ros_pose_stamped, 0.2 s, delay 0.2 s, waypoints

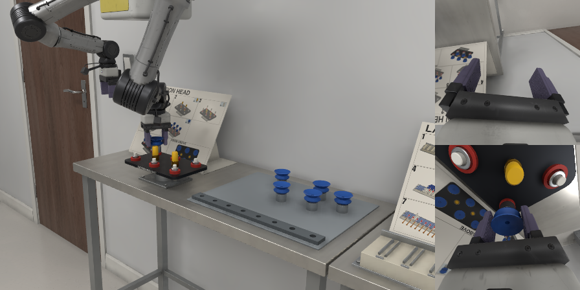R 79 122 102, 0 0 -100, -99 15 0, 49. L 25 475 231, 0 0 -100, 0 100 0, 94. Base. Camera -478 -1253 489, 49 83 -26, 86 -50 1
right_pose: {position: {x: 0.0786, y: 0.1221, z: 0.1016}, orientation: {x: -0.653, y: 0.757, z: -0.001, w: 0.000}}
right_gripper: {position: 0.0485}
left_pose: {position: {x: 0.0248, y: 0.4746, z: 0.2313}, orientation: {x: 0.000, y: -1.000, z: 0.000, w: 0.000}}
left_gripper: {position: 0.0940}
base: {forward: 0.0000, left: 0.0000, turn_left: 0.000}

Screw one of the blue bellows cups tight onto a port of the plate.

right_pose: {position: {x: 0.0783, y: 0.1211, z: 0.1019}, orientation: {x: -0.600, y: 0.800, z: -0.001, w: 0.000}}
right_gripper: {position: 0.0394}
left_pose: {position: {x: 0.0246, y: 0.4748, z: 0.2318}, orientation: {x: 0.000, y: -1.000, z: 0.000, w: 0.000}}
base: {forward: -0.0002, left: 0.0002, turn_left: -0.001}
